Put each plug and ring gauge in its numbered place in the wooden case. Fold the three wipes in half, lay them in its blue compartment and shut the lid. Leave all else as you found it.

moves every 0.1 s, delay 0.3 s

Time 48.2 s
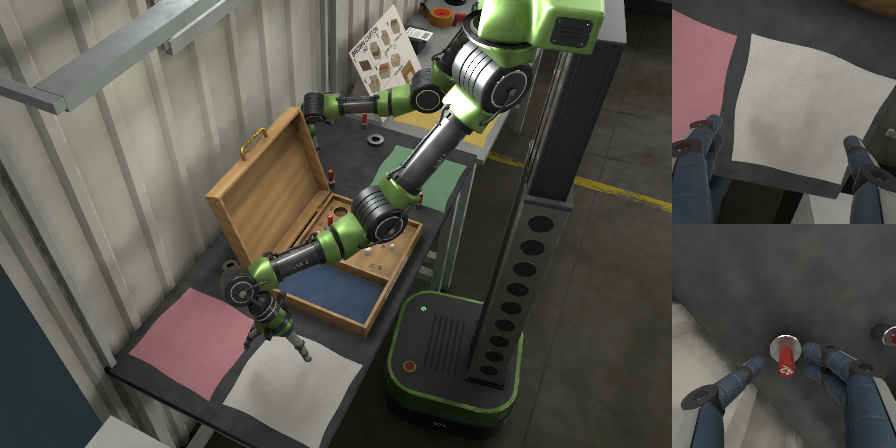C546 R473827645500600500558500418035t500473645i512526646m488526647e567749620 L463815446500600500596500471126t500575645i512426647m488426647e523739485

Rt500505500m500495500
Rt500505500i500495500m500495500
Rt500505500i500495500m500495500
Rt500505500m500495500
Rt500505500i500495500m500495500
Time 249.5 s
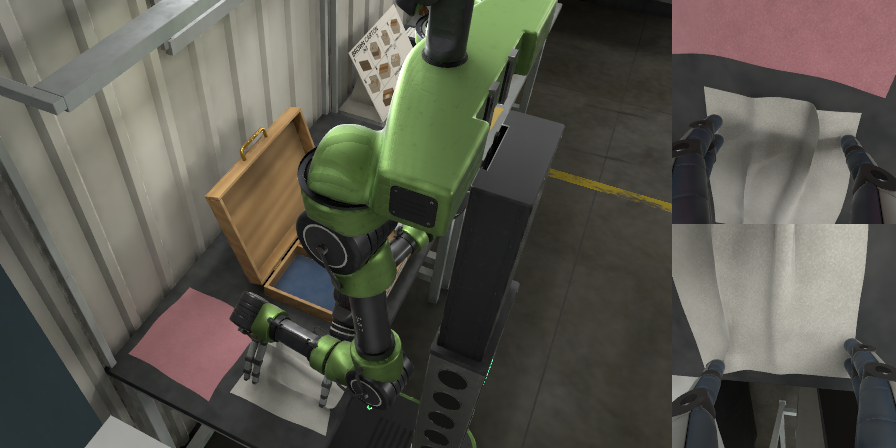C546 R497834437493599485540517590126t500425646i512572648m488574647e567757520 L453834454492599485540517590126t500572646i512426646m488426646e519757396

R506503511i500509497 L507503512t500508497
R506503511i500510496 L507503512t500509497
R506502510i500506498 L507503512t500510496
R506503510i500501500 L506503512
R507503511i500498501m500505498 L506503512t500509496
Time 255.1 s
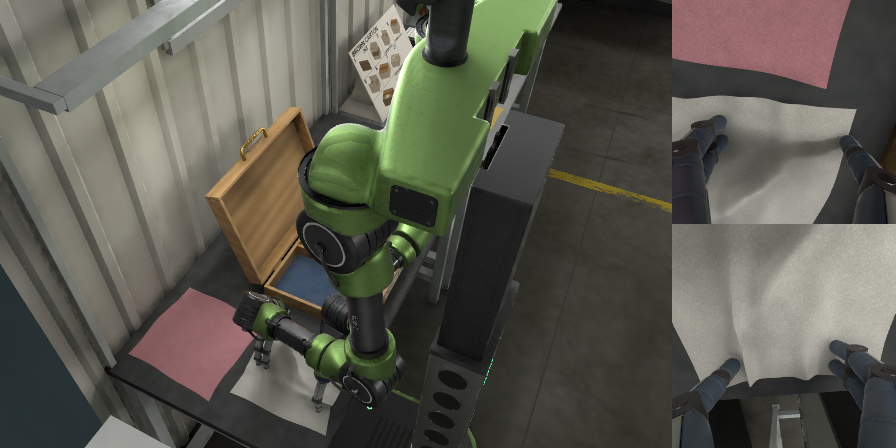C546 R494837432500600500545500589096t500443645i512557647m488556646e557759510 L459838465500600500545500589122t500570645i512431647m488431647e515758398

hold
Rt500496500i500503500m500504500 Lt500504500i500496500m500496499
Rt500486500i500513500m500514500 L500501499t500506500i500494500m500493499
Rt500480499i500518500m500518500 L499501498t500507500i500493500m500493499
R501502501t500482498i500517499m500519499 L499502497500500500500m500496500
Rt500486497i500508499m500517496 L499502497t500503500i500496499m500501501
Rt500495499i500501500m500512496 L500502497
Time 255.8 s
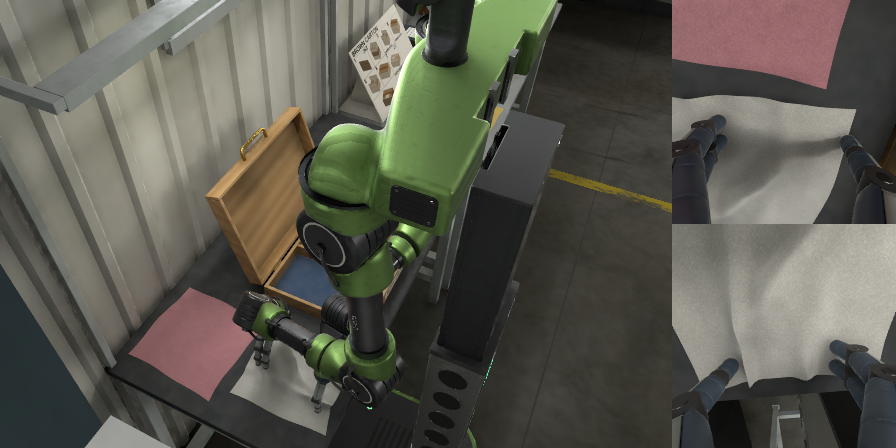C546 R493837432500600500546499589103t500439646i512559647m488558647e556759510 L459837465500600500545500589126t500572646i512429647m488428646e515758398

Rt500502501m500508497 Lt500499500i500498499
R500501500t500506502m500497501
Ri500499501m500492503 Lt500498500
R501502500t500504502 Lt500497500
Rt500504502i500498501m500495502 Li500498498
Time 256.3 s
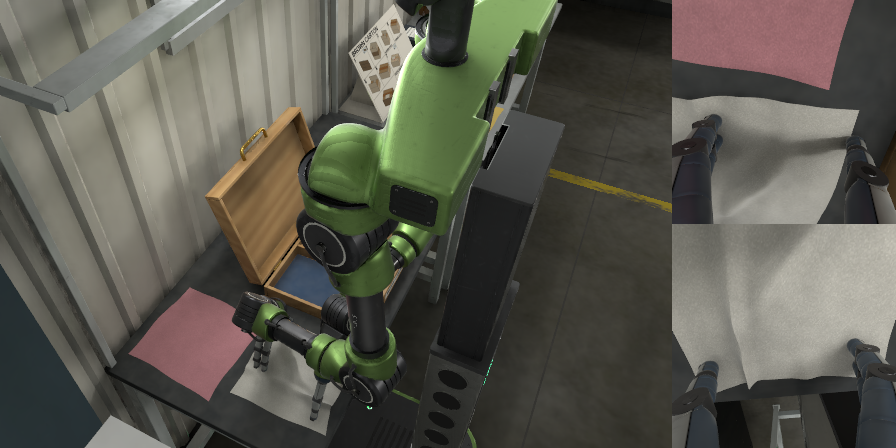C546 R494838432500600500546500589126t500421644i512575646m488583643e556759510 L458838465500600500545500589126t500578645i512426647m488425646e515758398

Rt500504502 L500503499501500500500t500497501m500501500
Rt500505502i500497501m500496502
Li500499499
Rm500495502 Lt500497501m500502501
Rt500505502i500497501 L500502499
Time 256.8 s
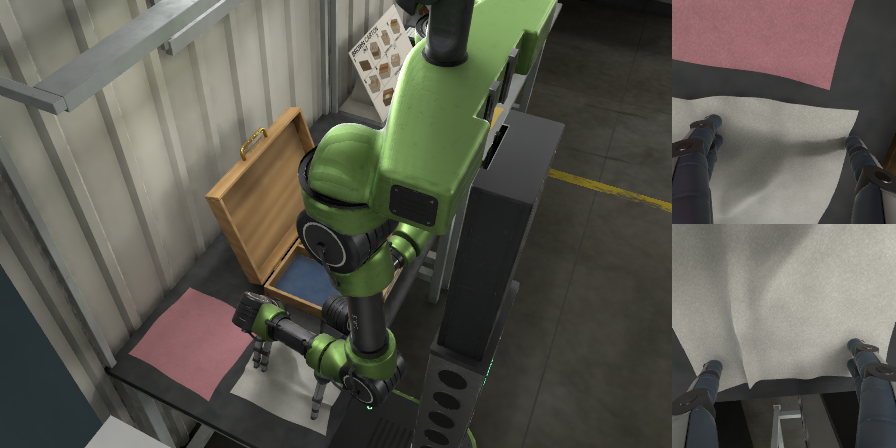C546 R493838432500600500546500589126t500423645i512575646m488577646e556759510 L458838465500600500545500589126t500576645i512425646m488425646e515758398

Ri500496501m500494502
Rt500505502m500494502 Li500501500
Rm500494502 Li500501501m500503501
Rt500505502m500494502 Lt500497501i500501501
Rm500494502 Lt500497502
Rt500505502m500494502 Lm500503502
Rm500494502 L501502499500500500500t500490501i500510501m500510501
Rt500506502 L501502500t500488500i500513500m500513500
Ri500498502m500494502 L502502502499500500500t500488500i500513500
L502502503t500488500i500512500m500513500
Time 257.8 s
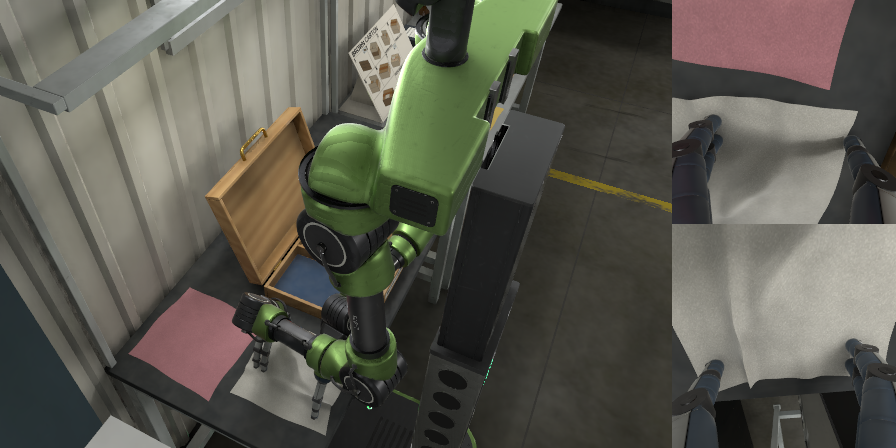C546 R494838432500600500546500589126t500424645i512573646m488575646e557759510 L458838465500600500545500589126t500575646i512426646m488425646e515758398

R501503501 L503502503t500495501i500505501m500505501
Ri500498501 L503502503t500485502i500512502m500512502
Rt500503501 L503502503t500476501i500520502m500519502
Ri500498500 L503502503t500473501i500522502m500522502
Rm500496502 L502503503t500476500i500521501m500520501
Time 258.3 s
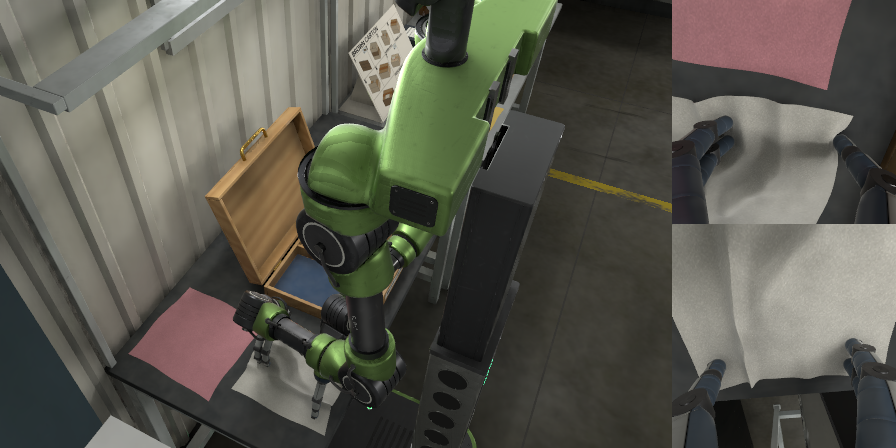C546 R493838432500600500546500589126t500426646i512574647m488573647e556759510 L459838466500600499545501589108t500563645i512437646m488438646e515758398

L502504502t500483498i500517499m500517499
L502504502t500490498
Rt500502501 L503504503t500493498i500512498m500512498
Ri500499500m500497501 L503503504i500510499m500510499
L503503504t500498500
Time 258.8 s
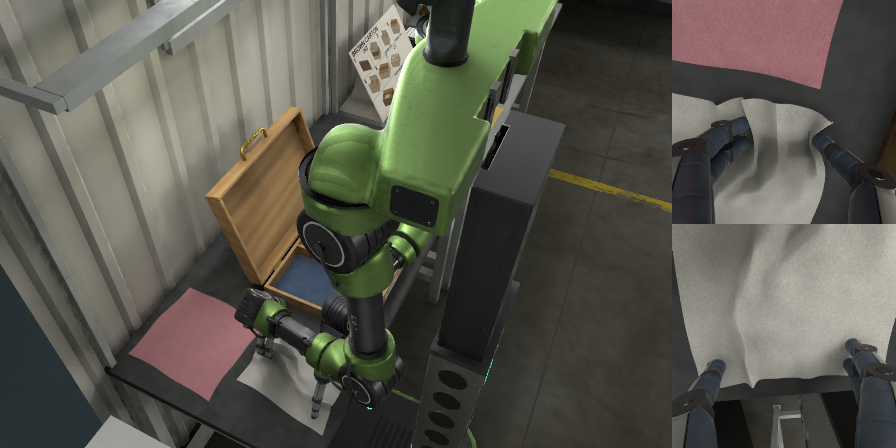C546 R493838432500600500546500589126t500426646i512573647m488573647e556759510 L459837467499600499545501589064t500537646i512456647m488456647e515758398

L503502503t500500501
Rm500498501
Rt500501501i500500501 Lt500502501i500505500m500505500
hold
hold
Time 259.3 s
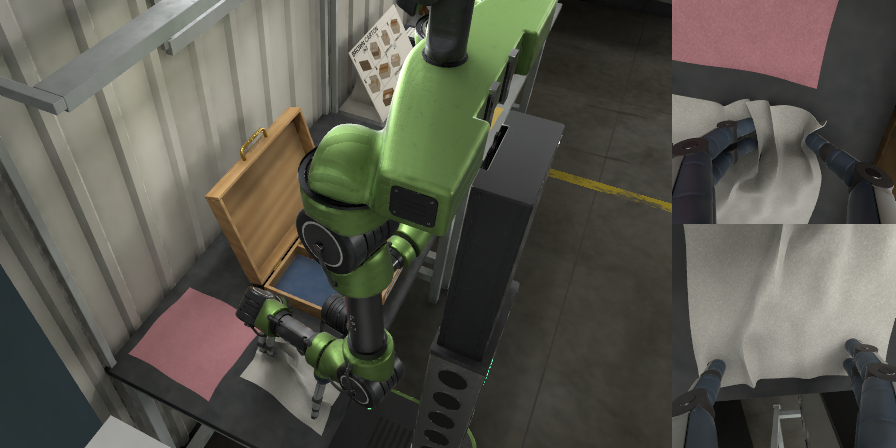C546 R493838432500600500546500589126t500426646i512573647m488573647e556759510 L460837468499600499545501589052t500531644i512463646m488462646e514758397

Ri500500499m500498501
Lt500503501
Rt500499500i500501499m500499501
hold
L501500501t500504501i500501501
L501498500t500506501i500500501m500502501
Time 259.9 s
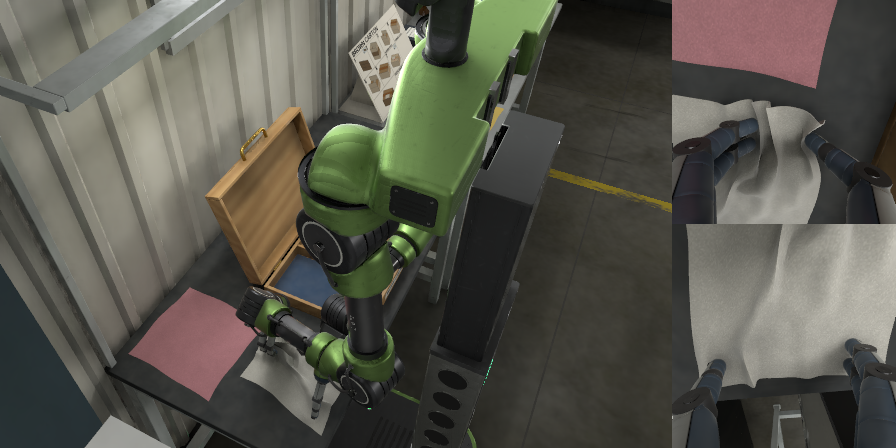C546 R493837432500600500546500589126t500426646i512573647m488573647e557759510 L460837468499600499545501589051t500531645i512464646m488462646e514758397

Rt500499499 L500494500i500499500m500500501
Rm500500499 L500491499501500500500t500504500i500499500
Rt500499499m500501499 L499488499m500499500
Rt500499499 L500488498
L500487498
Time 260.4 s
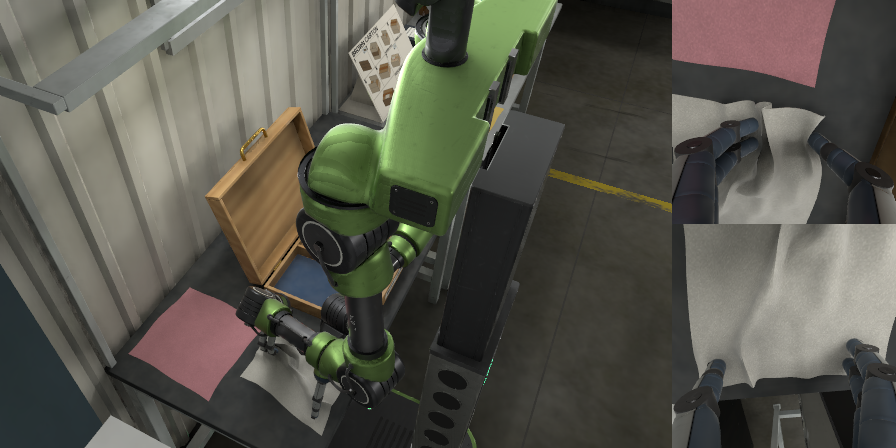C546 R493837432500600500546500589126t500426646i512574646m488572648e557759510 L460837468500600499545501589054t500536646i512465647m488465647e514758397

L500488498501500499500
Rm500502499 L500490499
L500494500
L500496500
Rt500499500
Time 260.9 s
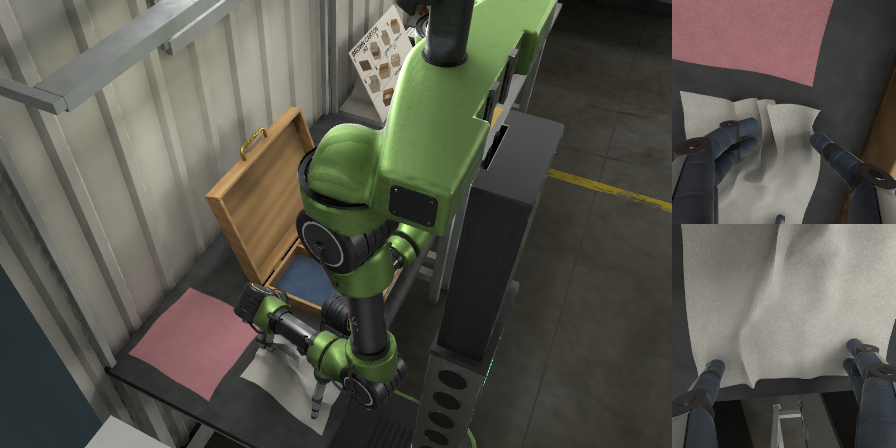C546 R493838432500600500546500589126t500425645i512574646m488573647e556759510 L460832467500600500545500589056t500537645i512464647m488464647e516758397

Rm500502500
Rt500498500
Rm500502500
hold
Lt500492500i500508500m500509500
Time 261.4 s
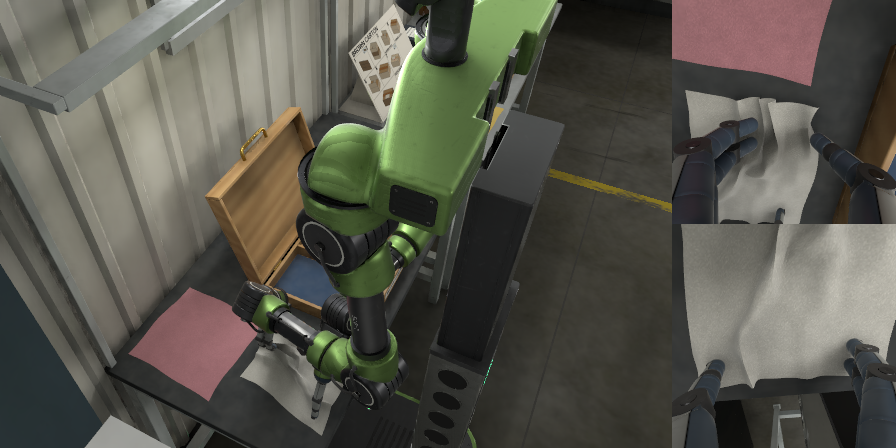C546 R493838432500600500546500589126t500425646i512574646m488574647e557759510 L460830467501600501545499589056t500537645i512464647m488464647e516758396

L501500499t500488500i500512500m500512500
Rt500500499 L501500498t500488500i500512500m500512500
Rm500502499 L500500496501500500500t500488500i500512500m500513500
L500500495t500488500i500512500m500513500
Rt500501500 L500500494501501499500t500497499i500503499m500503499
L501500494501501499500t500490496i500508497m500508497
